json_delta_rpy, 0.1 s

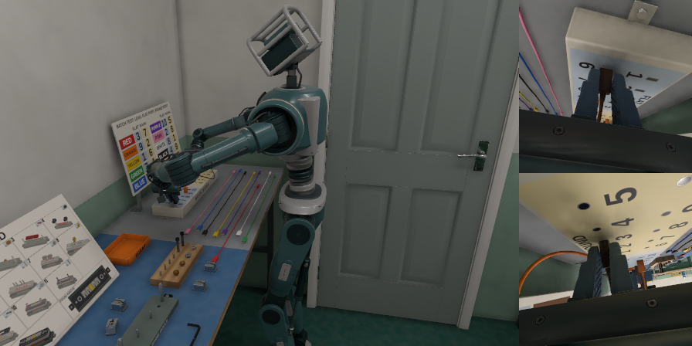R 550 -255 66, -1 74 -68, -100 -1 0, 11. L 490 75 70, 1 -55 -83, 100 1 1, 15. Base. Camera -149 1355 711, 20 -91 -36, -98 -21 0

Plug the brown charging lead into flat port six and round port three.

{"right": {"grip": 0.23}, "left": {"grip": 0.27}}
